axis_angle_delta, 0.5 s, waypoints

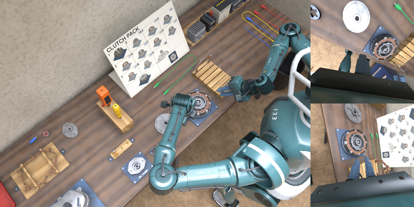R 364 -8 147, 63 32 -71, 73 6 68, 16. L 382 192 144, -2 -20 -98, 32 -93 18, 0. Base. Camera 82 597 1328, 34 -27 -90, -68 -74 -4

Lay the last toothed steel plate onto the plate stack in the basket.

right position: 2.0 -10.0 0.5; rotation: -0.04 0.99 -0.11 36.2
left position: 0.0 0.0 0.0; gripper: 0.0
